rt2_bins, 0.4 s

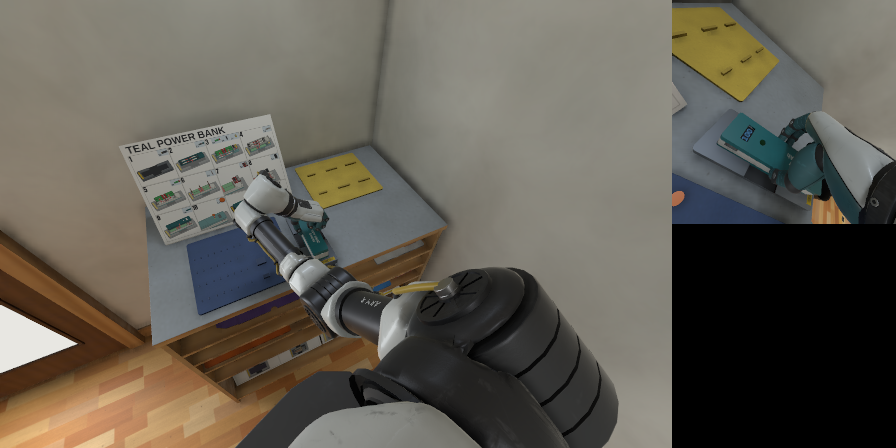R 501 -401 878, -1 0 -100, -34 -94 0, 40, tips 15 18 124, 24 73 126, 6 73 125, -10 43 56, -22 42 51. Base. Head -46 48. Camera 65 -60 1524, 46 -48 -75, -71 -70 1

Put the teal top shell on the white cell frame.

0 128 128 122 128 128 128 190 127 128 128 127 128 127 128 128 127 128 128 128 128 128 128 128 128 128 128 128
